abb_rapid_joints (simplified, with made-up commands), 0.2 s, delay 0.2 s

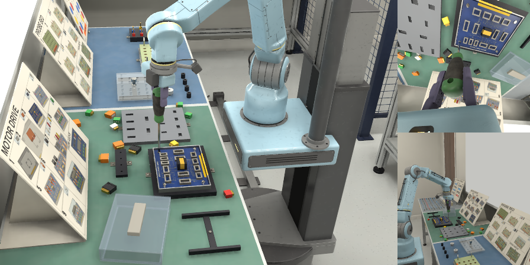R joints -59 21 -29 98 -9 73 -20, 444 287 195, 3 1 -100, -45 89 -1, 31. Torso joints 420. Base. Camera 562 1447 852, -16 -83 -54, -99 16 4
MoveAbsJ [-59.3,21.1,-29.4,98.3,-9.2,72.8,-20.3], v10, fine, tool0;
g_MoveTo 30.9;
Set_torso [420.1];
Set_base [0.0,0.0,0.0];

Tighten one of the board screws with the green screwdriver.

MoveAbsJ [-65.1,25.2,-39.3,95.6,-5.7,76.0,19.4], v200, fine, tool0;
g_MoveTo 0.4;
